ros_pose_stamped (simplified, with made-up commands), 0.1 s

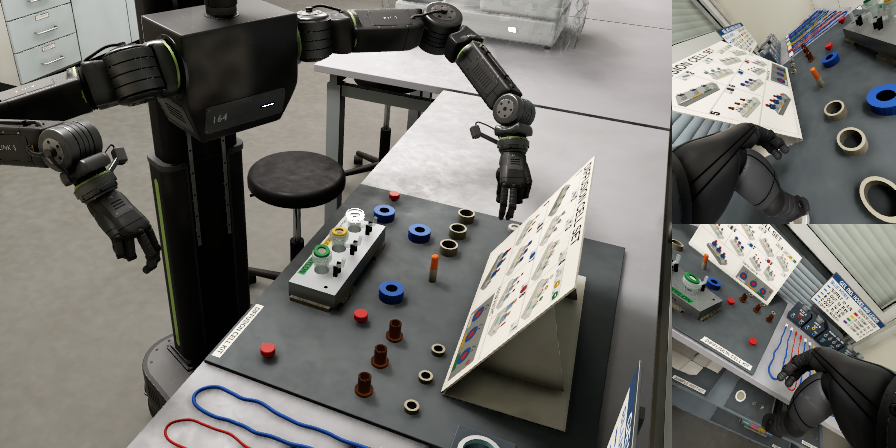R 362 -370 979, 0 0 -100, 97 26 0, 42, tips 13 12 105, 20 66 105, 5 67 105, -8 33 55, -18 33 50. L 529 373 881, 0 0 -100, -74 67 0, 56, tips 13 -5 104, 20 -73 105, 5 -74 105, -8 -34 55, -18 -33 50. Base. Camera 1211 -694 1602, -63 55 -54, 65 76 3
right_pose: {position: {x: 0.3623, y: -0.3698, z: 0.9795}, orientation: {x: 0.608, y: 0.794, z: 0.002, w: 0.001}}
right_gripper: {position: 0.0419}
right_thumb: {thumb_x: 0.0129, thumb_y: 0.0122, thumb_z: 0.1045}
right_index: {index_x: 0.0203, index_y: 0.0661, index_z: 0.1053}
right_middle: {middle_x: 0.0054, middle_y: 0.0673, middle_z: 0.1049}
right_ring: {ring_x: -0.0083, ring_y: 0.0333, ring_z: 0.0552}
right_little: {little_x: -0.0176, little_y: 0.0333, little_z: 0.0499}
left_pose: {position: {x: 0.5285, y: 0.3734, z: 0.8811}, orientation: {x: 0.405, y: -0.914, z: 0.001, w: 0.003}}
left_gripper: {position: 0.0561}
left_thumb: {thumb_x: 0.0127, thumb_y: -0.0048, thumb_z: 0.1045}
left_index: {index_x: 0.0200, index_y: -0.0733, index_z: 0.1054}
left_middle: {middle_x: 0.0055, middle_y: -0.0737, middle_z: 0.1050}
left_ring: {ring_x: -0.0080, ring_y: -0.0342, ring_z: 0.0552}
left_little: {little_x: -0.0176, little_y: -0.0332, little_z: 0.0500}
base: {forward: 0.0000, left: 0.0000, turn_left: 0.000}

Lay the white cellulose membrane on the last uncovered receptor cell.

right_pose: {position: {x: 0.3623, y: -0.3697, z: 0.9794}, orientation: {x: 0.608, y: 0.794, z: 0.002, w: 0.001}}
right_gripper: {position: 0.0422}
right_thumb: {thumb_x: 0.0130, thumb_y: 0.0128, thumb_z: 0.1045}
right_index: {index_x: 0.0202, index_y: 0.0659, index_z: 0.1053}
right_middle: {middle_x: 0.0054, middle_y: 0.0676, middle_z: 0.1049}
right_ring: {ring_x: -0.0084, ring_y: 0.0335, ring_z: 0.0543}
right_little: {little_x: -0.0174, little_y: 0.0333, little_z: 0.0501}
left_pose: {position: {x: 0.5401, y: 0.4221, z: 0.8673}, orientation: {x: 0.405, y: -0.914, z: -0.002, w: 0.000}}
left_gripper: {position: 0.0564}
left_thumb: {thumb_x: 0.0128, thumb_y: -0.0045, thumb_z: 0.1044}
left_index: {index_x: 0.0200, index_y: -0.0728, index_z: 0.1054}
left_middle: {middle_x: 0.0055, middle_y: -0.0735, middle_z: 0.1049}
left_little: {little_x: -0.0174, little_y: -0.0333, little_z: 0.0501}
base: {forward: 0.0001, left: 0.0000, turn_left: 0.000}
